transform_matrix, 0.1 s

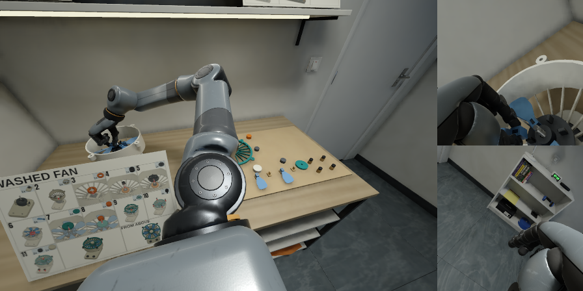R 436 -267 267, -1 0 -100, 100 1 -1, 96, tips 17 -13 122, 29 106 123, 6 107 125, -18 107 121. L -257 658 164, -6 -1 -100, 99 15 -6, 0, tips 16 -34 124, 24 -56 125, 6 -44 65, -13 -42 59. Base. Head 76 40. Camera 71 83 552, 19 75 -64, 97 -24 0
right matrix: -0.005 1.000 -0.005 0.436 1.000 0.005 -0.001 -0.267 -0.001 -0.005 -1.000 0.267; gripper: 0.096; thumb: 0.017 -0.013 0.122; index: 0.029 0.106 0.123; middle: 0.006 0.107 0.125; ring: -0.018 0.107 0.121
left matrix: -0.146 0.988 -0.059 -0.257 0.989 0.145 -0.014 0.658 -0.005 -0.060 -0.998 0.164; gripper: 0.000; thumb: 0.016 -0.034 0.124; index: 0.024 -0.056 0.125; middle: 0.006 -0.044 0.065; ring: -0.013 -0.042 0.059
base: 0.000 0.000 0.000
head: 1.327 0.691

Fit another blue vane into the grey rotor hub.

right matrix: -0.005 1.000 -0.005 0.436 1.000 0.005 -0.002 -0.267 -0.002 -0.005 -1.000 0.267; index: 0.029 0.106 0.124
left matrix: -0.145 0.987 -0.061 -0.257 0.989 0.145 -0.009 0.659 0.000 -0.062 -0.998 0.164; thumb: 0.018 -0.041 0.122; index: 0.023 -0.049 0.122; ring: -0.013 -0.043 0.058
